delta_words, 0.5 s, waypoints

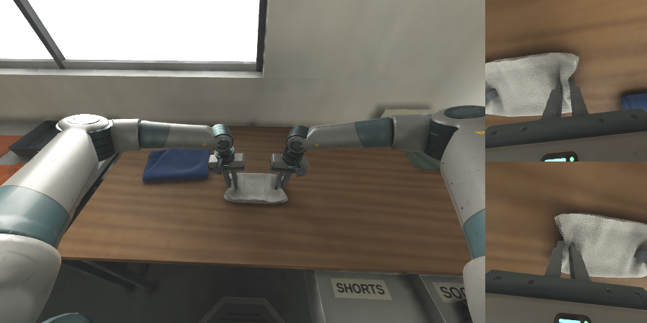R 155 625 452, -10 99 1, -99 -10 4, 14. L -42 625 459, 11 99 0, -99 11 4, 16. Base. Head 2 46. Camera 1445, 0 72 69, 100 0 0

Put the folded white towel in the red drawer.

R left 2 up 45 near 1 tipaway 0 close 6 L right 2 up 45 tipaway 0 close 6 B501500500 E501500
